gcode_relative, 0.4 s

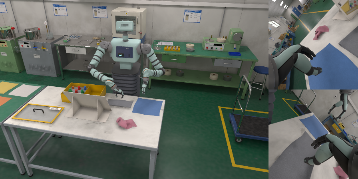R 401 6 81, 0 0 -100, 6 100 0, 43, tips 12 12 104, 18 68 105, 3 67 105. L 397 264 162, 0 0 -100, -100 1 0, 40, tips 12 -13 104, 18 -66 105, 3 -66 105. Base. Camera 2186 444 1232, -85 -13 -50, -16 99 1

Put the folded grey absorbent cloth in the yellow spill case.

T1 G91 G1 X6.6 Y0.3 Z-32.9 A0.0 B0.3 C0.9 S43.7
T2 G91 G1 X0.0 Y0.0 Z0.0 A0.0 B0.0 C0.0 S40.0
